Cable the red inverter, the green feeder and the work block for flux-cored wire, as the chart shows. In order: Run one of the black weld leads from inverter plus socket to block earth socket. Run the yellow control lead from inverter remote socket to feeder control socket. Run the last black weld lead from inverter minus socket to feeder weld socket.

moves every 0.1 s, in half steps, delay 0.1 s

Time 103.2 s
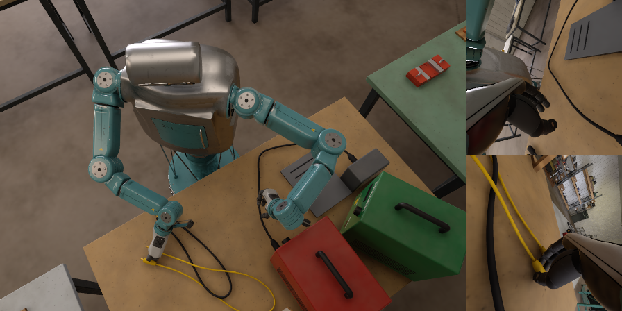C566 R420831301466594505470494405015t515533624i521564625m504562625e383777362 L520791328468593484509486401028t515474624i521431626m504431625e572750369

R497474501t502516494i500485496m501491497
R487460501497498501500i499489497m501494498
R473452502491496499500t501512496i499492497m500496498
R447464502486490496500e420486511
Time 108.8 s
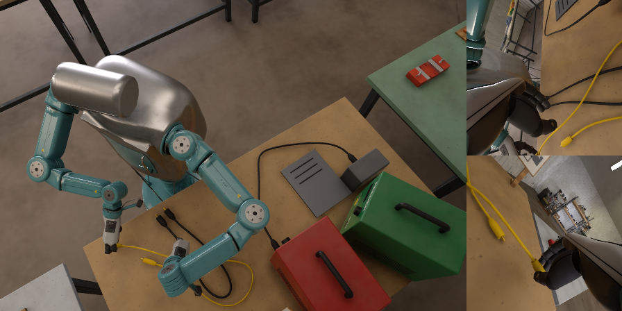C566 R385819304481595477492475403012t515534623i521562625m504560625e327780365 L447791288465593494478486403028t515474624i521431626m504431625e509750311

hold
L483514501503502499500
L462530500506504499500
L441546500509506496500
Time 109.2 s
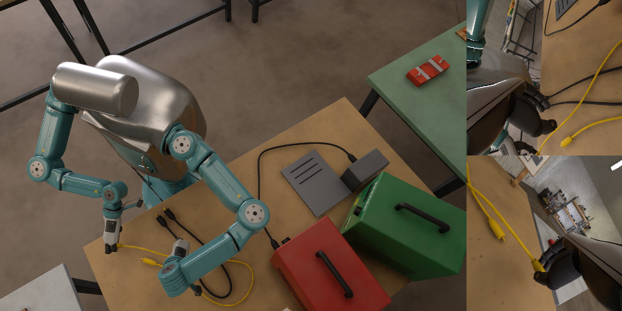C566 R385819304481595477492475403012t515534623i521562625m504560625e327780365 L446792289465593495478486404028t515474624i521431626m504431625e508751310

L428554502511506497500
Rt501512497i500491497 L422560503513506499500
L422560503513506499500
L422560503512508496500
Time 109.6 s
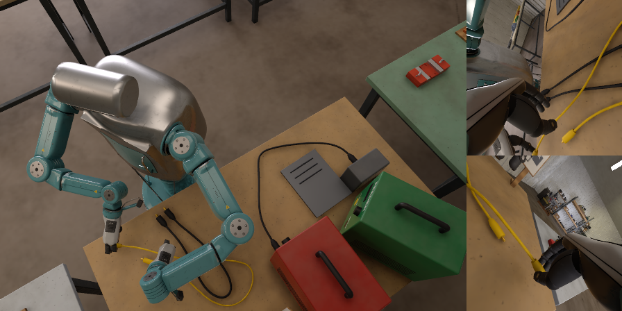C566 R385819304481595477492475403012t515533624i521561625m504560625e327781365 L432803289466594504473495404028t515474624i521431626m504431625e495759303

L423558501511508497500
L437550503508506498500
L454538502506504499500
L476520501503502499500e471504494
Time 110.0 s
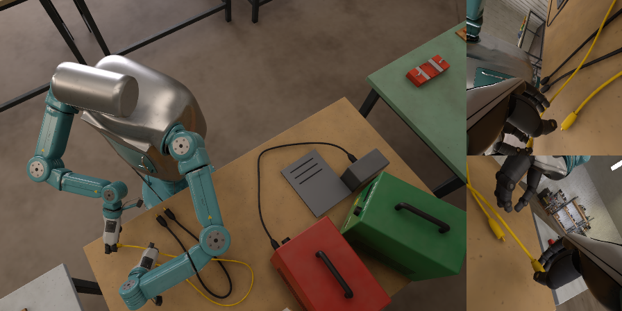C566 R385819304481595477492475403012t515533624i522561625m504560625e327781365 L417815290469594514468504405028t515474624i521431626m504431625e478767298

L490506501
hold
hold
hold
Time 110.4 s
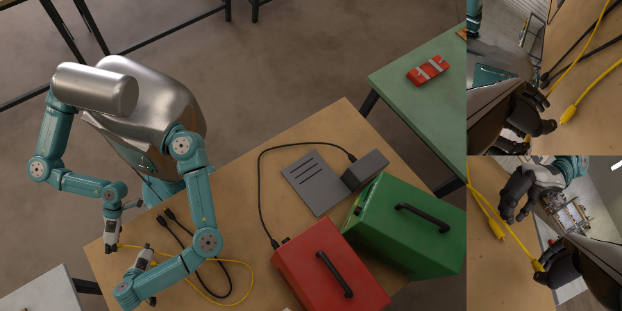C566 R385819304481595477492475403012t515533624i522561625m504560625e327781365 L413818290469594516467505406028t515474624i521431626m504431625e475768297

L506514499
L510528499500498500500
L510540499
L508544498500498500500
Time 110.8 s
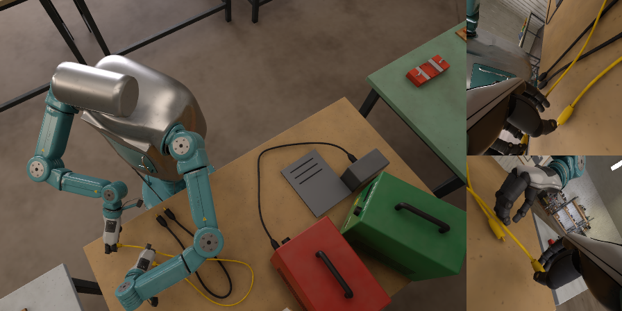C566 R385819304481595477492475403012t515533624i522561625m504560625e327781365 L414820290469594516467505406028t515474624i521431626m504431625e475769298

L506542502
L503534499
L500526500m500500501
L500520500
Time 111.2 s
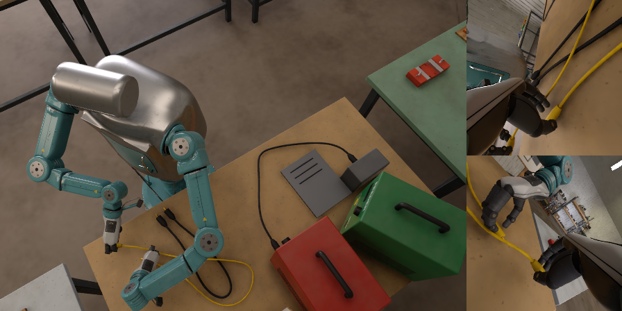C566 R385819304481595477492475403012t515533624i522561625m504560625e327781365 L416829290469594516468505405028t515474624i521431626m504431625e475772299

hold
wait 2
Li500501500
hold
Rt502513495m500497499
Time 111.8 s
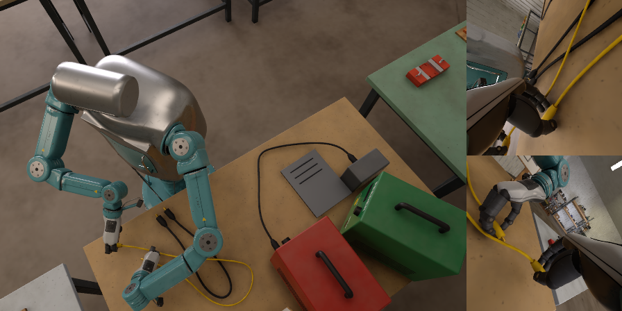C566 R385819304481595477492475403012t515533624i522561625m504560625e327781365 L416831290469594515468505405028t515474624i521431626m504432626e475773299

Lt500498501i500504500m500504500
Lt500496501i500506500m500506500
Lt500495500m500506500
Lt500493500i500506500m500506500
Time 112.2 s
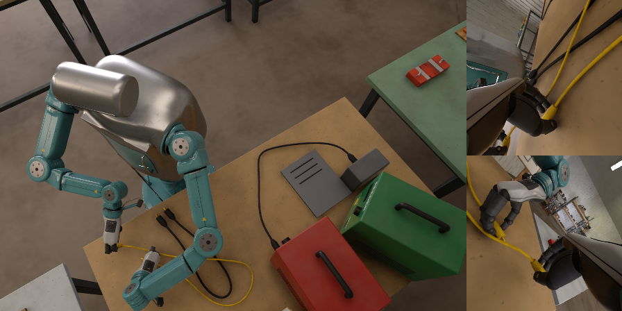C566 R385819304481595477492475403012t515533624i522561625m504560625e327781365 L416831290469594515468505405024t515474625i521434626m504435626e475773299

Lt501493499i500506499m500506499
Lt500494500i500507500m500506500
Lt500500499i500507499m500501499
Lt500495499i500504499m500503499
